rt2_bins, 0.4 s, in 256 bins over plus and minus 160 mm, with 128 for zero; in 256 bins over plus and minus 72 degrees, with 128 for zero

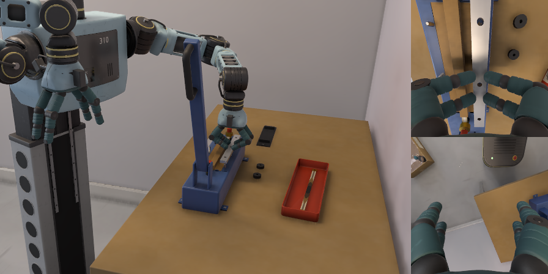R 329 -261 305, 0 0 -100, 0 100 0, 112, tips 19 -66 131, 19 66 131, -19 66 131, -19 -66 131. L 416 252 93, 0 0 -100, 94 33 0, 9, tips 19 13 109, 19 -12 109, -19 -12 109, -19 13 109. Base. Camera 1034 -813 640, -51 77 -38, 82 57 3

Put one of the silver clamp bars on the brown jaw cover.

0 128 128 128 128 128 128 0 128 128 128 128 128 128 128 128 128 128 128 128 128 128 121 128 128 128 255 128 128 128 128 128 128 128 128 128 128 128 128 128 128 128
